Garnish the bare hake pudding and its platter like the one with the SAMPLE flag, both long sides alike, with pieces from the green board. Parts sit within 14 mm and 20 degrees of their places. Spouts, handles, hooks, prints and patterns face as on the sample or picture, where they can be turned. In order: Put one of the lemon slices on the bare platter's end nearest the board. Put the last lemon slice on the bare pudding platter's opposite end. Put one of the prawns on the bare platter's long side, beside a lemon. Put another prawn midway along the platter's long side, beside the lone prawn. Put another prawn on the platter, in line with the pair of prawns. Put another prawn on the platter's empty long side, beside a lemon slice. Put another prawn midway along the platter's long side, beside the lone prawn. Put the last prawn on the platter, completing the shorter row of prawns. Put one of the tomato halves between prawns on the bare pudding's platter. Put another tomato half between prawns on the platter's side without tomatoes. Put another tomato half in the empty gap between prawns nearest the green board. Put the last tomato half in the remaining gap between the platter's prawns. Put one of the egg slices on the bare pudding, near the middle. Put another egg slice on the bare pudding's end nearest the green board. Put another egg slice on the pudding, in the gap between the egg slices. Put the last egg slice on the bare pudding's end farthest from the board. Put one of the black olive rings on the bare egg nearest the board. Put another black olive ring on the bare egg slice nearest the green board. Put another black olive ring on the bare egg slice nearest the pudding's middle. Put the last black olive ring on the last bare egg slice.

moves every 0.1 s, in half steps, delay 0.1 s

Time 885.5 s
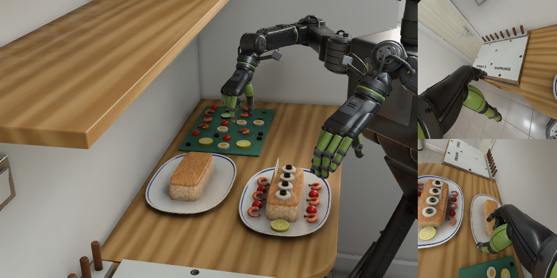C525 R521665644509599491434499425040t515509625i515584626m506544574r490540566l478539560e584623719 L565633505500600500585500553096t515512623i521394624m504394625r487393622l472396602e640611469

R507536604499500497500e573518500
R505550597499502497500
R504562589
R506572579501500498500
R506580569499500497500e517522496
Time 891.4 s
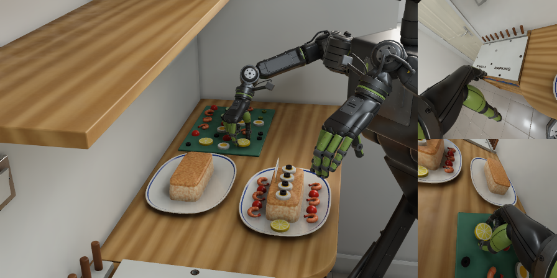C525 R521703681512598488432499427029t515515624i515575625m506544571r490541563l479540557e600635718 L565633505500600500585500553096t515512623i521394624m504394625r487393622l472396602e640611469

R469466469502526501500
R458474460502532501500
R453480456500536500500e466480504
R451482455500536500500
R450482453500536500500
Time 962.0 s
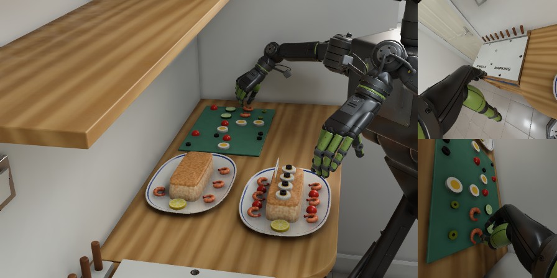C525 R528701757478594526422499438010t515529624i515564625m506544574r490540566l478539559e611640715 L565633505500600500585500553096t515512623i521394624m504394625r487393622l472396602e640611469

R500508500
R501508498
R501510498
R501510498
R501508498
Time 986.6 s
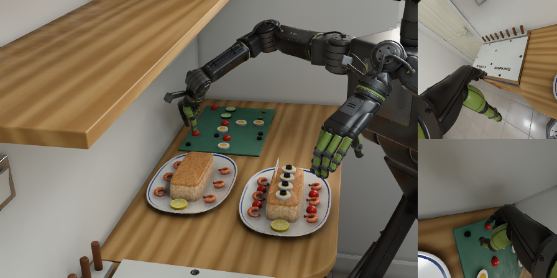C525 R478694693512599507451500587021t515522624i515572626m507544574r490540566l479539559e547621704 L564633505500600500585500553096t515512623i521394624m504394625r487393622l472396602e640611469

R514526563504482495500
R510522547503486497500
R508514529503492499500
R505506515500496500500
hold
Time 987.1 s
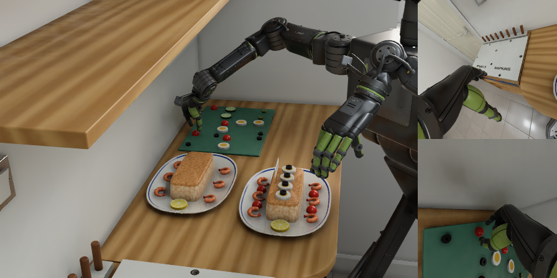C525 R481700706514598511440499580021t515522624i515572626m507544574r490540566l479539559e554621709 L564633505500600500585500553096t515512623i521394624m504394625r487393622l472396602e640611469

hold
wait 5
R503500497
R503504499
R503508499
R503508499
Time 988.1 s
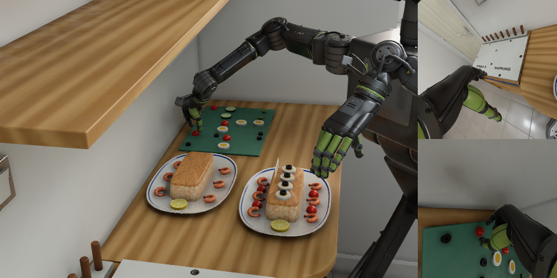C525 R481701706514598511439500580021t515522624i515572626m507544574r490540566l479539559e554621709 L564633505500600500585500553096t515512623i521394624m504394625r487393622l472396602e640611469

R503508499
R502508501
R502508501
R503508499
R503508499
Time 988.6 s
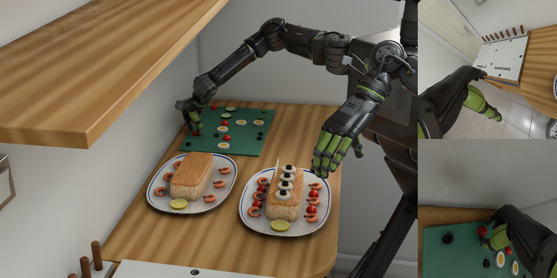C525 R481704706514598511440500580021t515522624i515572626m507544574r490540566l479539559e553621708 L564633505500600500585500553096t515512623i521394624m504394625r487393622l472396602e640611469

R503508499
R502508501
R503496499
Ri501500500
R502498501
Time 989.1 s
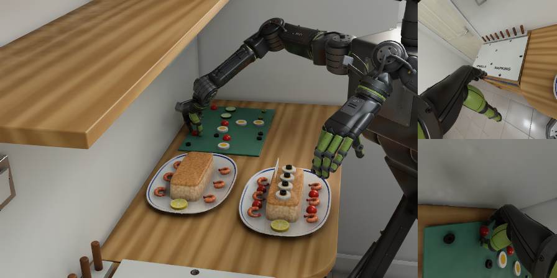C525 R481705706514598511440500580021t515522624i515572626m507544574r490540566l479539559e552621707 L565633504500600500585500553096t515512623i521394624m504394625r487393622l472396602e640611469

hold
hold
hold
Rt500505500i499495500
hold
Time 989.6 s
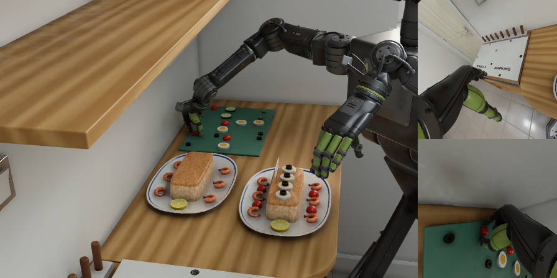C525 R481705706514598511440500580021t515522624i515572625m507544574r490540566l479539559e552621708 L564633505500600500585500553096t515512623i521394624m504394625r487393622l472396602e640611469

Rt500505500i500495500
Rt500504500i500494500
R502498501t500504500i500494500
Rt500504500i500494500
Rt501500500i500497500
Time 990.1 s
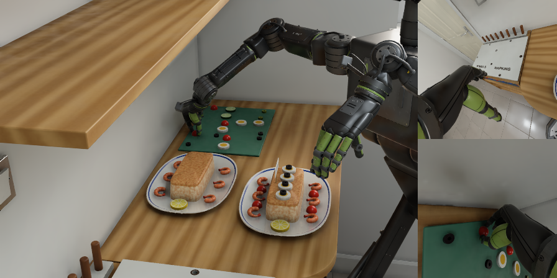C525 R481705706514598511440500580011t515528625i515565626m507544574r490540566l479539559e552621708 L564633505500600500585500553096t515512623i521394624m504394625r487393622l472396602e640611469

Rt501502499i501495498m500500499r500500499l500500499
Rm500500497r500500498l500500498
Rt500505499i501495499
R503494499m500500497r500501498l500501498
R503484499
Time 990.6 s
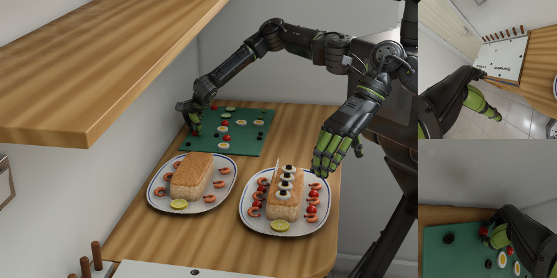C525 R481705706514598511440500580010t515528624i515563626m507544572r490540564l479539558e552621708 L564633505500600500585500553096t515512623i521394624m504394625r487393622l472396602e640611469

R502472494502500501500
R498456482
R495448464
R489448435
R483452412500502500500
